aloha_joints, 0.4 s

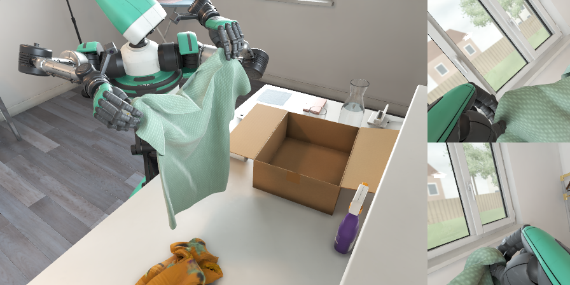R joints 130 24 -110 76 -134 21 -55, 722 34 489, 47 76 -45, 86 -26 45, 0, tips 17 44 122, 22 58 126, 4 57 125, -12 51 122, -27 53 109. L joints 93 54 -31 122 38 -109 46, 499 294 515, 54 20 -82, -77 -28 -57, 0, tips 16 -44 122, 23 -56 125, 4 -55 124, -12 -51 122, -27 -53 109. Torso joints 210. Camera 1343 129 852, -79 10 -60, 16 99 -5
[1.625, 0.943, -0.545, 2.124, 0.666, -1.908, 0.810, 0.00, 0.016, -0.044, 0.122, 0.023, -0.056, 0.125, 0.004, -0.055, 0.124, -0.012, -0.051, 0.122, -0.027, -0.053, 0.109, 2.277, 0.426, -1.928, 1.325, -2.346, 0.362, -0.963, 0.00, 0.017, 0.044, 0.122, 0.022, 0.058, 0.126, 0.004, 0.057, 0.125, -0.012, 0.051, 0.122, -0.027, 0.053, 0.109, 0.210]

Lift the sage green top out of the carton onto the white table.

[1.624, 0.944, -0.545, 2.125, 0.665, -1.907, 0.811, 0.00, 0.018, -0.065, 0.111, 0.020, -0.041, 0.119, 0.004, -0.050, 0.122, -0.013, -0.051, 0.122, -0.027, -0.054, 0.109, 2.277, 0.426, -1.927, 1.327, -2.346, 0.364, -0.961, 0.00, 0.018, 0.065, 0.111, 0.020, 0.041, 0.119, 0.005, 0.050, 0.122, -0.012, 0.051, 0.122, -0.027, 0.053, 0.109, 0.210]
